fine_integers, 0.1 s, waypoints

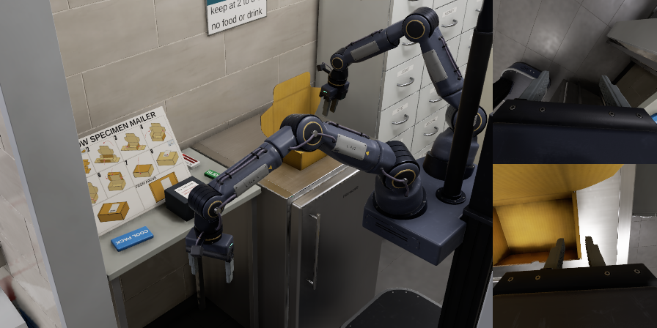R 545 -104 143, 20 -1 -98, -1 -100 0, 34. L 208 772 119, 0 0 -100, 90 44 0, 84. Base. Camera -647 1437 1122, 62 -58 -53, -69 -72 -2
54498,-10434,14252,31210,-102,3181,3377,20814,77249,11857,-16582,-26653,59,8422,0,0,0

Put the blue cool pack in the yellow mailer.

54533,-10496,14223,31226,-102,3182,3377,20851,77169,11900,-16745,-26612,19,8422,-262,525,-145
